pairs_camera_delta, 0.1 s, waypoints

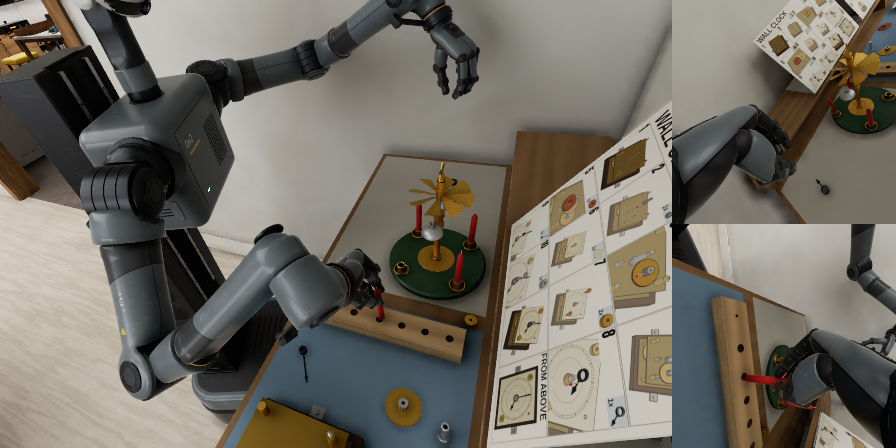R 68 126 632, 67 49 55, -16 -64 75, 5, tips 17 34 123, 24 55 125, 6 55 125, -13 40 59. L 265 -307 809, 15 75 65, -63 -44 64, 15, tips 17 -31 123, 25 -63 124, 6 -63 124, -13 -41 67. Base. Camera 629, -14 -74 -66

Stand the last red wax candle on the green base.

R: position x=-3 y=-15 z=-14 rotation rx=+0.0 ry=+0.2 rz=+0.1 grip=-5 thumb thumb_x=+1 thumb_y=+11 thumb_z=-3 index index_x=+0 index_y=-4 index_z=-2 middle middle_x=+0 middle_y=-5 middle_z=-2 ring ring_x=+0 ring_y=+1 ring_z=-1 | L: position x=+1 y=-1 z=+0 grip=-1 thumb thumb_x=+0 thumb_y=+0 thumb_z=+0 index index_x=-1 index_y=+1 index_z=+0 middle middle_x=+0 middle_y=+0 middle_z=+0 ring ring_x=+0 ring_y=+0 ring_z=-1 | base forward=+0 left=+0 turn_left=+0.0
